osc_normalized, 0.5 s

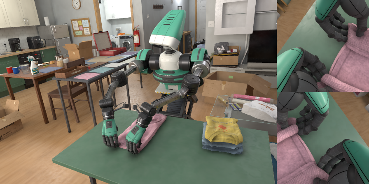R 714 -92 17, -17 1 -99, 85 50 -14, 17, tips 15 29 124, 21 61 126, 4 60 126, -12 58 122, -27 62 110. L 713 23 17, -17 0 -99, -85 50 15, 18, tips 15 -29 124, 21 -63 125, 4 -61 125, -12 -60 122, -28 -63 110. Base. Camera 1428 480 628, -82 -47 -34, -47 88 -9

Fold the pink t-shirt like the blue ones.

[-0.037, -0.011, 0.002, 0.002, 0.053, 0.000, 1.00, 0.001, 0.045, 0.001, 0.001, -0.055, -0.004, 0.000, -0.053, -0.004, 0.000, -0.048, -0.002, -0.001, -0.059, 0.001, -0.034, 0.012, -0.001, -0.001, 0.056, 0.000, 0.92, 0.001, -0.043, 0.001, 0.000, 0.045, 0.002, 0.000, 0.039, 0.001, 0.000, 0.057, 0.001, -0.002, 0.059, 0.001, 0.000, 0.000, 0.000]
